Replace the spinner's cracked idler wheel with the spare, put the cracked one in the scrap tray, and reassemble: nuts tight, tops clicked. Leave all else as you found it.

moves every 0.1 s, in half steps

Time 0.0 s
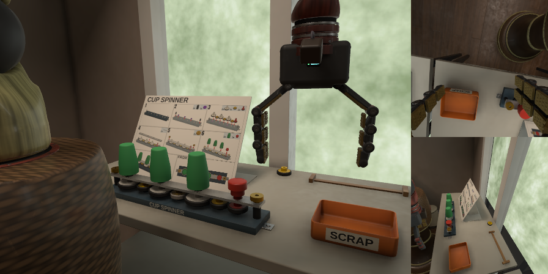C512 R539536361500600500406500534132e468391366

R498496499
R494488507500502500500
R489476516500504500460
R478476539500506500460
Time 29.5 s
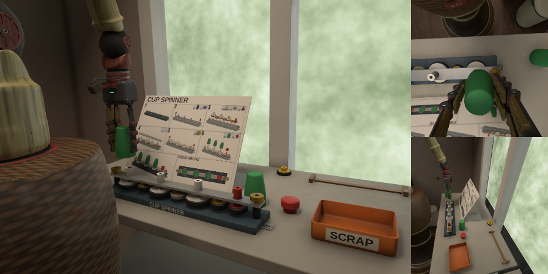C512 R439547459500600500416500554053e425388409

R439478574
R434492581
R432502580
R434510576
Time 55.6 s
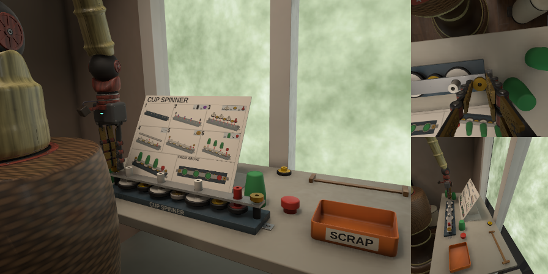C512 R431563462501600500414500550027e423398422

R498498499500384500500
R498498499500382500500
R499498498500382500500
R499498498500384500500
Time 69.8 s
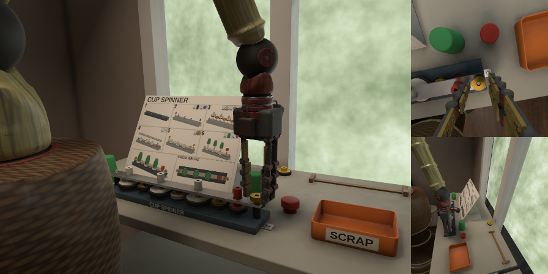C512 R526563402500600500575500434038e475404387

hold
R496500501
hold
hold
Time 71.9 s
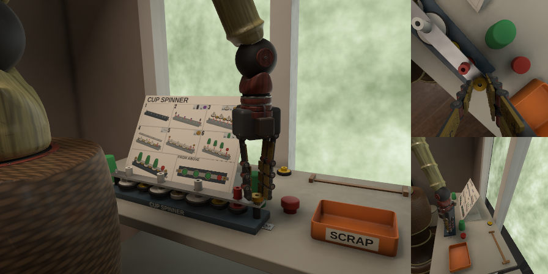C512 R525563403500600500592500540027e475404388

R498496499500382500500
R498496499500380500500
R498496499500380500500
R498496499500380500500
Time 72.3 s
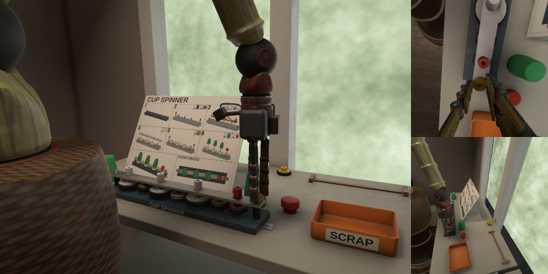C512 R525563403500600500526500596027e475404388

R498496501500382500500
R498496501500382500500
R498496501500380500500
R498496501500380500500
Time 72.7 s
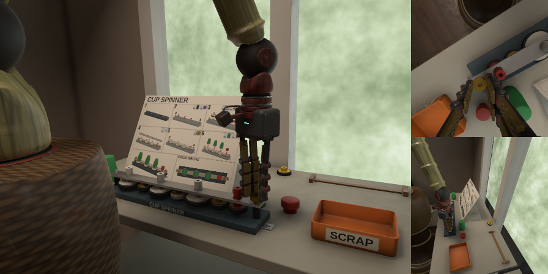C512 R526563403500600500442500581027e475404388

R498496501500380500500
R498496501500380500500
R498496501500380500500
R496496501500382500500
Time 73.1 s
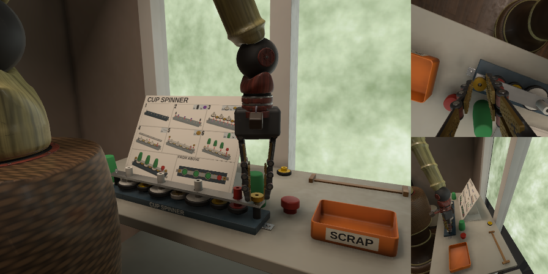C512 R526563403500600500400500505027e475404388

R496496501500382500500
R496496501500380500500
R496496501500380500500
R496496501502380501500
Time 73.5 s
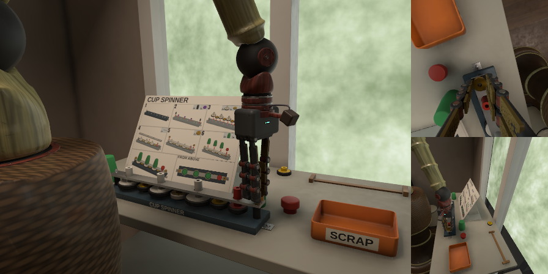C512 R526563403500600500433500426027e475404388

R496496501502380501500
R496496501500390500510
R496496499500430500509
hold
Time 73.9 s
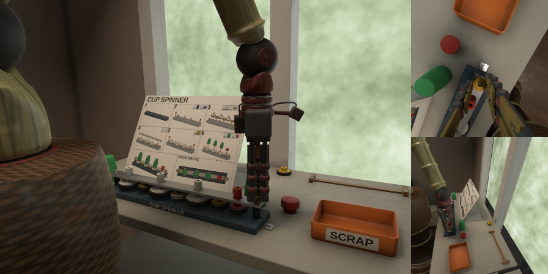C512 R526563403500600500492500400027e475404388

R496496499
hold
hold
hold
hold
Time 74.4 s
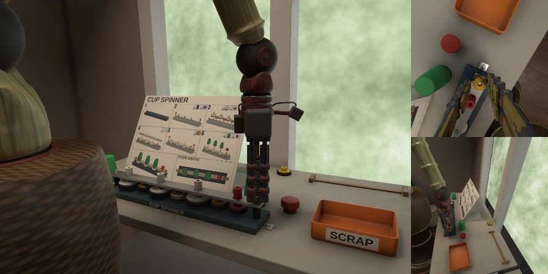C512 R526563403500600500491500400036e475404388

hold
hold
R496496499
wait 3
R499496498501548498500
R501496496501596498500
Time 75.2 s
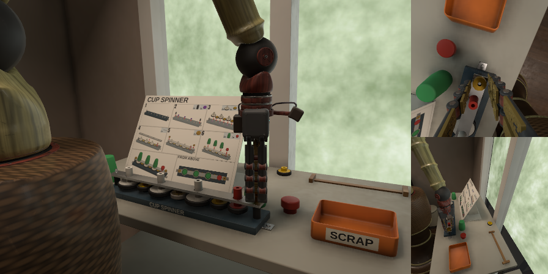C512 R525563403500600500478500403036e475404388

R499496496500614500500
R499498498502616501500
R498498499500618500500
R498496499500618500500
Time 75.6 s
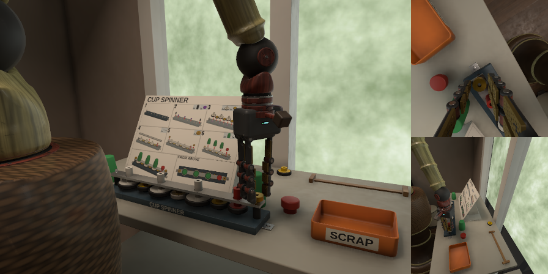C512 R526563403500600500407500464036e475404387

R498496499500616500500
R496498499500616500500
R498498499500616500500
R498496499500616500500
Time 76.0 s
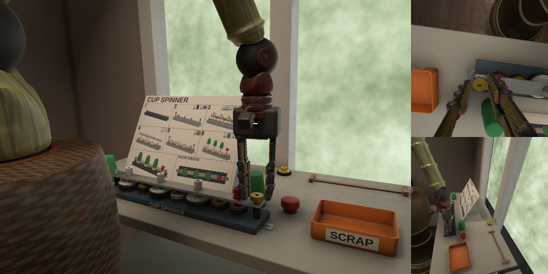C512 R526563403500600500412500548036e475404387

R498496499500616500500
R496496499500618500500
R496496499500618500500
R499496498500616500500
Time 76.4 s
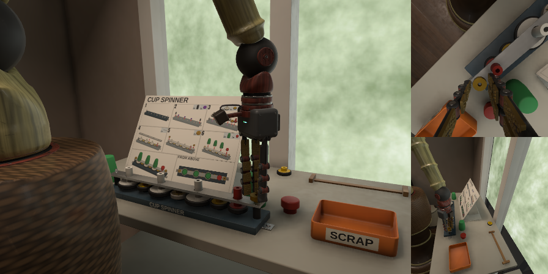C512 R526563403500600500481500598036e475404388

R499498498500616500500
R498498499500616500500
R498498499500616500500
R498496499501618498500
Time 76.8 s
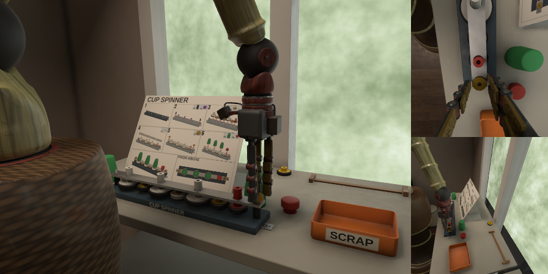C512 R526563403500600499563501578036e475405388

R496496499501618498500
R496496499500616500500
R498496499502616501500
R498498499500616500500
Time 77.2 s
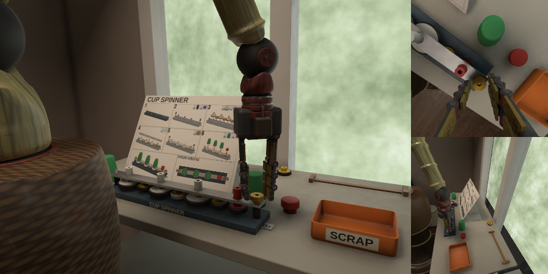C512 R526563403500600500600500501036e475405387

R496498499500616500500
R496496501500608500487
R496496501500568500500
R498496499500526500500
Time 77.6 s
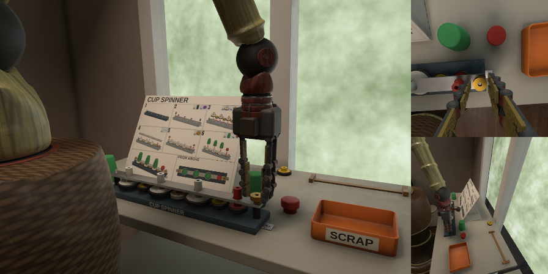C512 R525563403499600500582500442036e475405388

hold
hold
hold
hold
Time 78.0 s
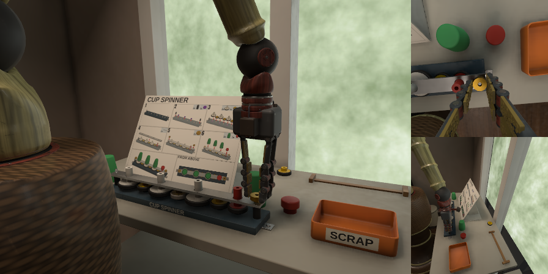C512 R525563403499600500581501442028e475405387

hold
R498496499501492498494
R498496499501450498500
R498496499501408498500
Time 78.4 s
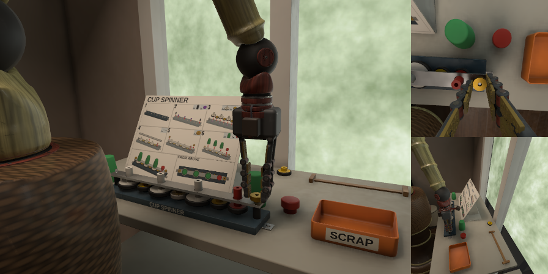C512 R525563403500600500593500464027e475405387

R498496499500388500500
R498496499500384500500
R498496499501382498500
R498496499501382498500
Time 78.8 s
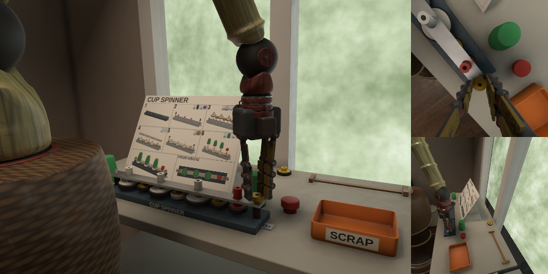C512 R525563403500600500588500548027e475405387

R498496499500384500500
R498496499500384500500
R498496501500384500500
R496496501500384500500
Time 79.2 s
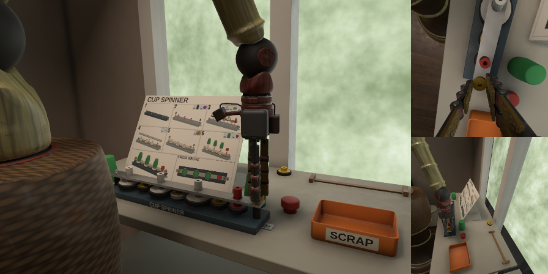C512 R526563403500600499520500598027e475405388

R496496501500382500500
R496496501500382500500
R496496501500384500500
R496496501500384500500
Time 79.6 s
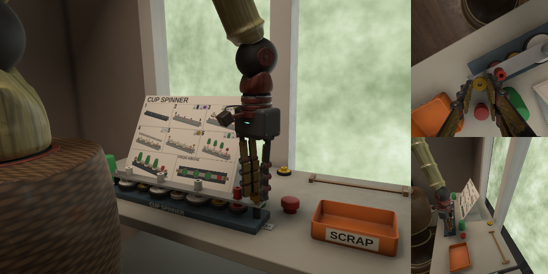C512 R526563403500600500438500578027e474404388

R496496501500382500500
R496496499500382500500
R494496498500384500500
R494496498500384500500
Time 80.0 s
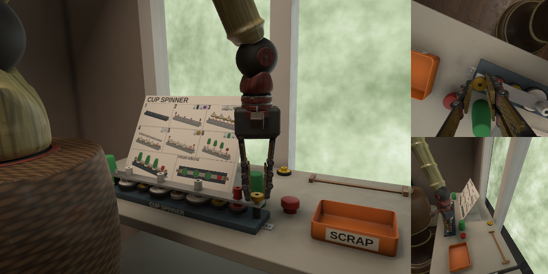C512 R526563403500600500400500502027e474404387

R494496498500384500500
R494496498500384500500
R494496498500382500500
R494496498500382500500
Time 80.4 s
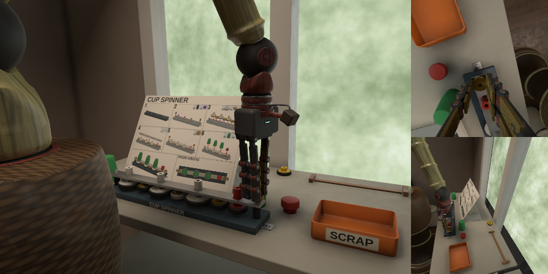C512 R526563403500600500434500424027e474404387

R496496499500384500500
R496496499500392500510
R497496497500432500509
R497496497500474500500
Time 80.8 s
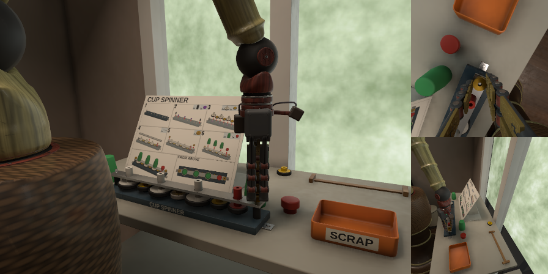C512 R526563403500600500491500400027e474405387

hold
hold
hold
hold
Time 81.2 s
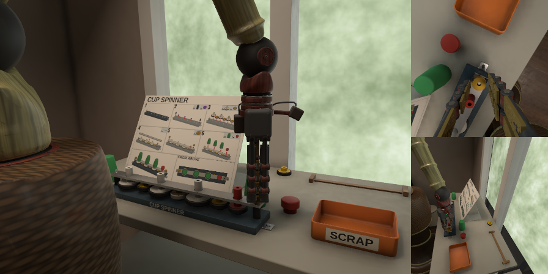C512 R525563403500600500492500400037e474404387

hold
hold
hold
hold
R498496499500550500500
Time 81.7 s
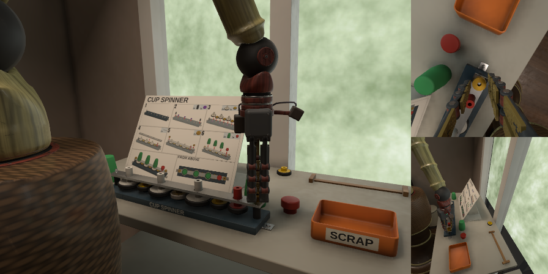C512 R525563403500600500488500401036e474404387

R501498498500598500500
R501498498500614500500
R499496498500616500500
R496496499500618500500
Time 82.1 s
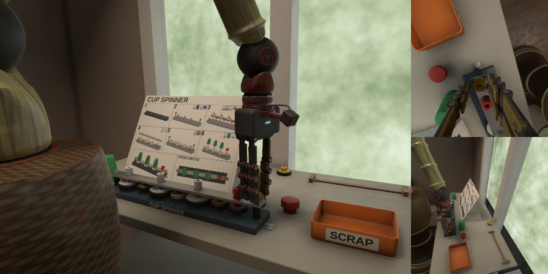C512 R526563403500600500417500444036e475405387

R496496499500618500500
R498498499500616500500
R499498498500616500500
R499498498500616500500
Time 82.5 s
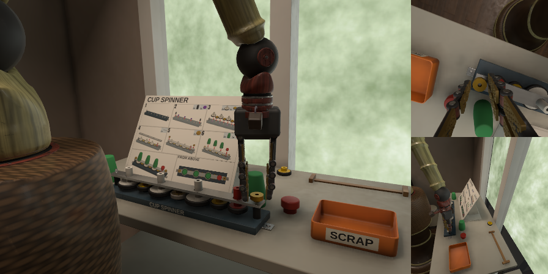C512 R526563403500600500404500528036e475405387

R498496499500616500500
R498496499500616500500
R498496499500618500500
R498496499500618500500
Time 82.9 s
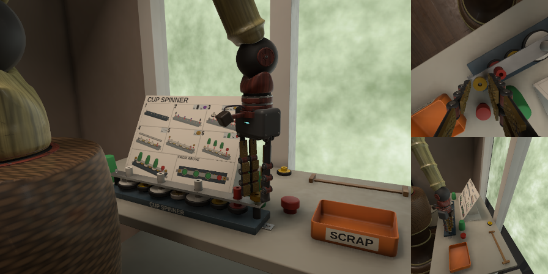C512 R526563403500600500460500592036e475405387

R496496499500616500500
R496498499500616500500
R498498499500616500500
R498496499500616500500
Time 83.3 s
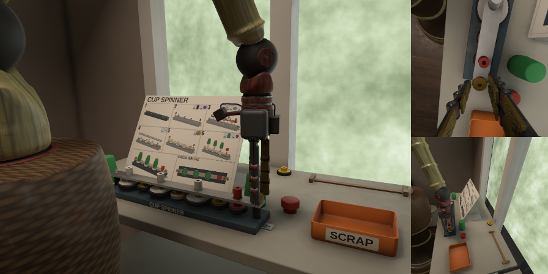C512 R526563403500600499545500590036e475405388

R498496499500618500500
R496496499502618501500
R497498497502616501500
R499496498500616500500
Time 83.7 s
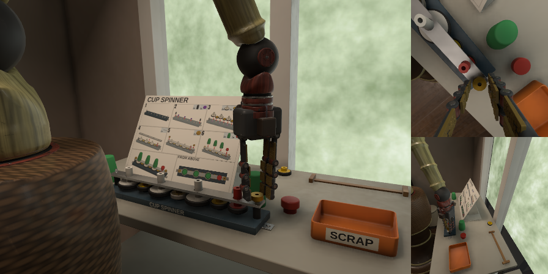C512 R526563403499600500597500523036e475405387

R498496499500616500500
R498496501500616500500
R496498501500608500487
R496498501500568500500
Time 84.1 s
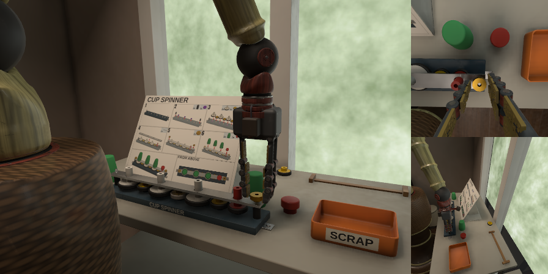C512 R525563403500600500584501446036e475405387

R496496499500526500500
hold
hold
hold
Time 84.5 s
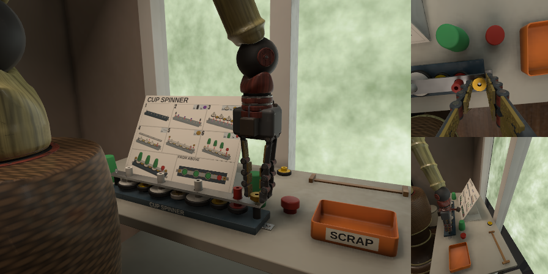C512 R526563403500600500581500442027e475405387

hold
hold
R496498499500492500495
R496498499500450500500
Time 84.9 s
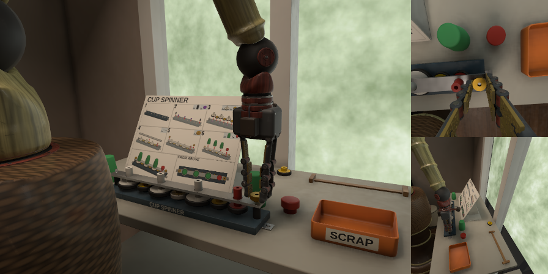C512 R526563403500600500585500447027e475405387

R496498499500408500500
R496498499500388500500
R496498499501384498500
R496498499501382498500
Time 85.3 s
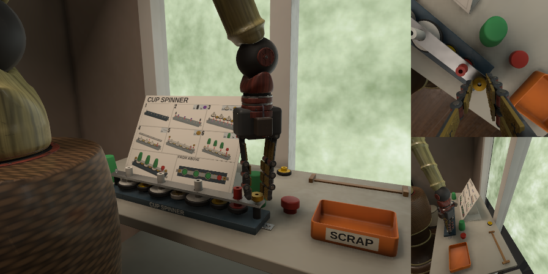C512 R526563403500600500596500527027e475404387

R496498499500382500500
R496498499500384500500
R496498499500384500500
R496498499500384500500
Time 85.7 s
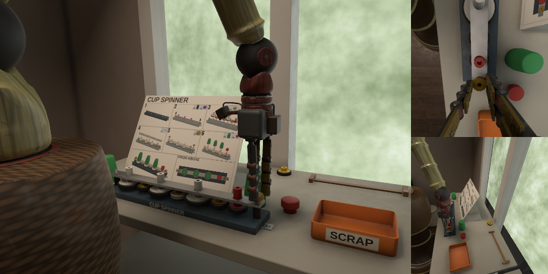C512 R526563403500600500541500591027e474404387

R496498499500382500500
R496498499500382500500
R496498499500384500500
R496498499500384500500
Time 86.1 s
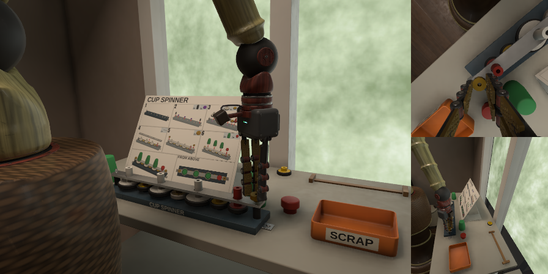C512 R526563403500600500456500590027e474405387

R496498499500384500500
R496498499500382500500
R496496499500382500500
R496496499500384500500
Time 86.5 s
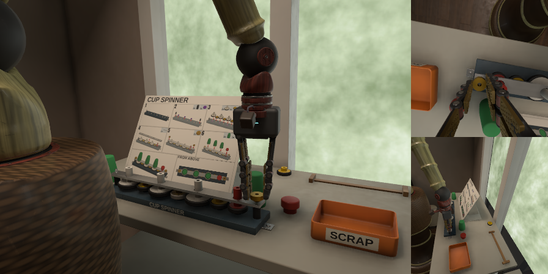C512 R526563403500600500403500524027e474405387

R496496499500384500500
R496496499500382500500
R496496499501382498500
R496496499501384498500
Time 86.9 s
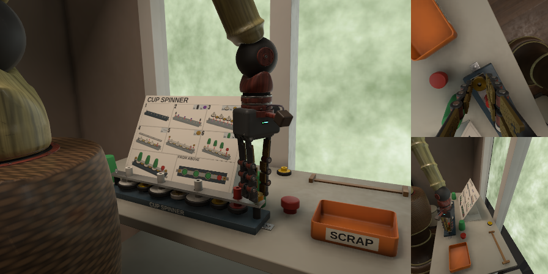C512 R525563403500600500420500441027e474404387

R496496499500384500500
R496496499500384500500
R496496499500392500510
R496496499500432500509
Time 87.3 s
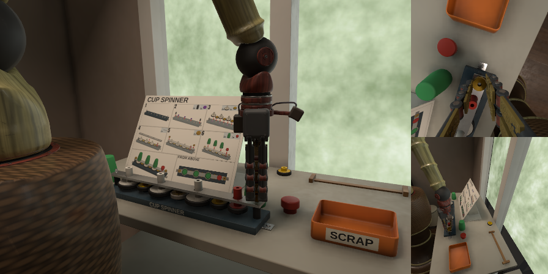C512 R525563403500600500487500401027e474404387

R496496499500474500500
hold
hold
hold
hold
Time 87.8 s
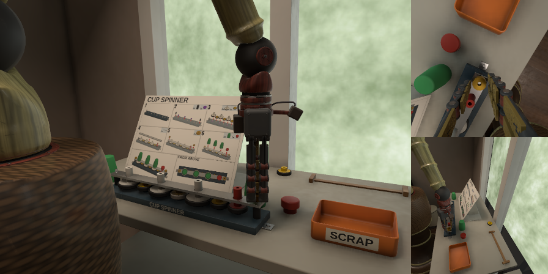C512 R525563403500600500492500400036e474404387

hold
R501498498500550500500
R501498498500598500500
R501496498500614500500
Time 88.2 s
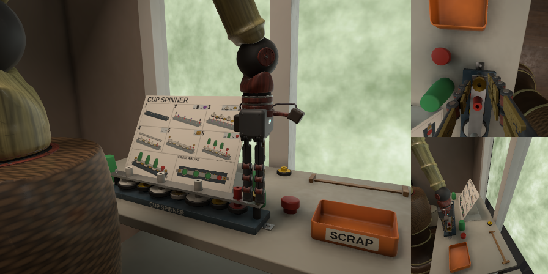C512 R526563403500600500448500414036e475405387

R499496498501616498500
R498496499501618498500
R496496499500616500500
R498496499500616500500
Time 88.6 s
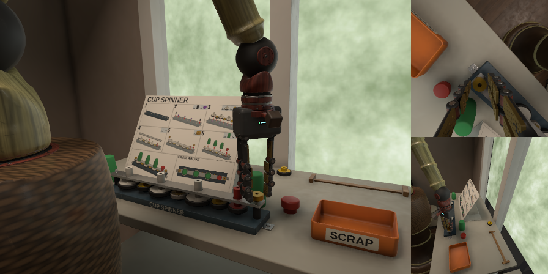C512 R526563403500600500401500485036e474404387

R499498498500616500500
R499498498500618500500
R498496499500618500500
R498496499500616500500
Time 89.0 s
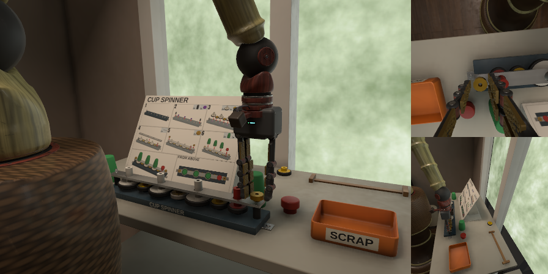C512 R526563403500600499425500566036e474405387

R498496499502616501500
R496498499502616501500
R497498497500616500500
R499496498500616500500
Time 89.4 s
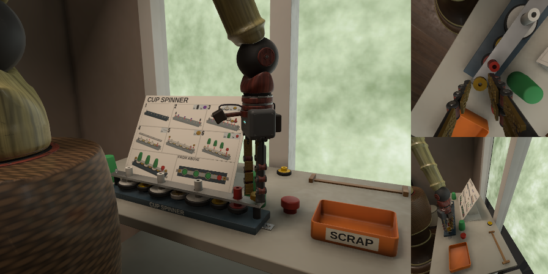C512 R526563403500600500502500600036e474405387

R498496499500618500500
R498496499500618500500
R498496499500616500500
R498496499500616500500
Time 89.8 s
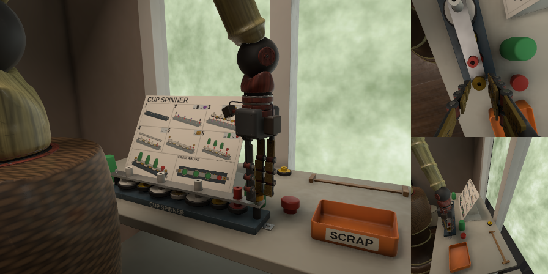C512 R526563403500600500578500562036e474405387

R498498499500616500500
R498498499500616500500
R496496499500618500500
R496496499500618500500
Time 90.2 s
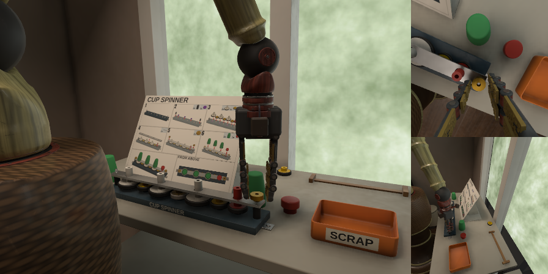C512 R526563403499600500598501479036e475405387

R496496501500608500487
R496496501500568500500
hold
hold
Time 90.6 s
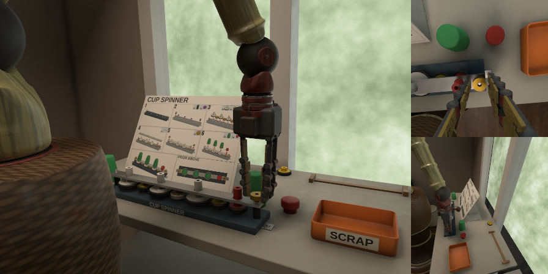C512 R526563403499600500581501442033e474405387

R499498498501500498500
hold
hold
hold
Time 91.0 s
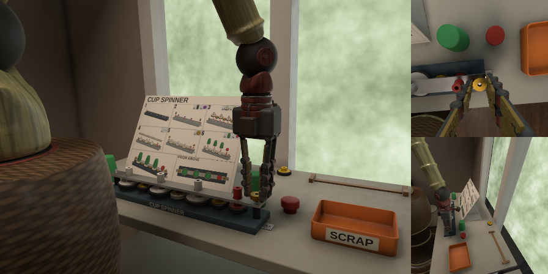C512 R525563403500600500581500442027e474405387

R499496498500492500494
R499496498500450500500
R499496498500406500500
R499496498500386500500
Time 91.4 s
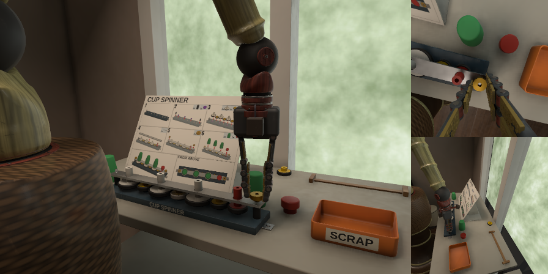C512 R525563403499600500599501484027e474405387

R499496498501382498500
R499496498501382498500
R500496500500382500500
R500496500498382499500
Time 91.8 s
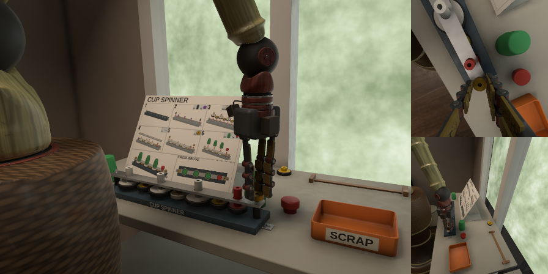C512 R525563403499600500576501565027e474405387

R498496499501382498500
R498496499501382498500
R498496499500384500500
R498496499500384500500
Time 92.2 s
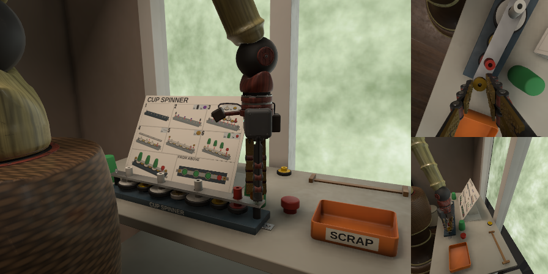C512 R526563403500600500498500600027e474405387

R498496499500384500500
R498496499500382500500
R498496499500382500500
R498496499500384500500
